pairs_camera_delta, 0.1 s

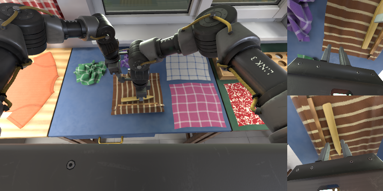R -15 -1 739, 0 46 89, -10 -88 46, 35. L -132 -117 775, 9 47 88, 4 88 -47, 26. Base. Head 0 62. Camera 1477, 0 -47 -88

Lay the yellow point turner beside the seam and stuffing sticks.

R: position x=-2 y=+5 z=+11 rotation rx=+0.1 ry=+0.0 rz=+0.1 | L: position x=+5 y=-13 z=+18 rotation rx=+0.2 ry=-1.6 rz=+0.8 | head pan=-0.2 tilt=+0.0
